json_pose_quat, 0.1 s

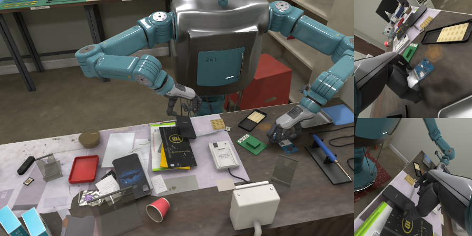R 463 -199 77, 0 2 -100, -4 100 2, 36, tips 15 12 112, 15 82 113, 6 44 74. L 576 118 -1, 10 -1 -99, -19 98 -3, 32, tips 15 -14 109, 16 -80 110, 6 -43 74. Base. Camera 1172 -288 646, -77 7 -63, 13 99 -5
{"right": {"position": [0.463, -0.199, 0.077], "rotation": [0.001, -0.022, 1.000, 0.010], "gripper": 0.036, "thumb": [0.015, 0.012, 0.112], "index": [0.015, 0.082, 0.113], "middle": [0.006, 0.044, 0.074]}, "left": {"position": [0.576, 0.118, -0.001], "rotation": [0.050, -0.096, 0.994, -0.008], "gripper": 0.032, "thumb": [0.015, -0.014, 0.109], "index": [0.016, -0.080, 0.110], "middle": [0.006, -0.043, 0.074]}, "base": [0.000, 0.000, 0.000]}

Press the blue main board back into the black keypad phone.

{"right": {"index": [0.016, 0.082, 0.113]}, "left": {"position": [0.575, 0.118, -0.004], "rotation": [0.050, -0.096, 0.994, -0.009], "gripper": 0.026, "thumb": [0.016, -0.018, 0.107], "index": [0.017, -0.075, 0.108]}}
